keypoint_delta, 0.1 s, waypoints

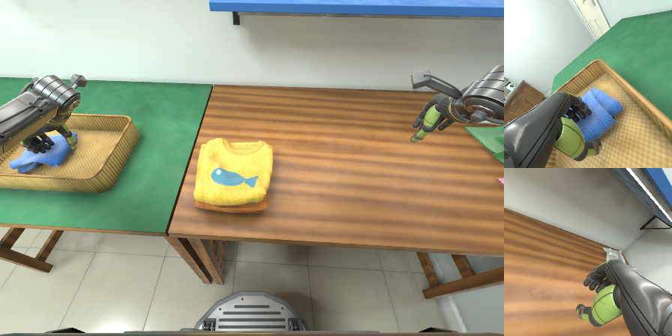R 416 365 408, 0 99 13, 54 -11 84, 35, tips 15 22 124, 21 72 126, 4 72 126, -12 72 122, -28 75 109. L -559 451 444, -14 99 1, 99 14 -5, 49, tips 15 -15 124, 21 -79 125, 4 -79 125, -13 -80 122, -27 -82 109. Base. Head 0 52. Camera 490, 0 78 62, 100 0 0

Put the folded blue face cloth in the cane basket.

R500500500500500500501500500t500500501i500500500m500500500l500500500 L500513499504501501495499501t500500500i500500500m500500500r500500500l500500501 B500500500 E501500
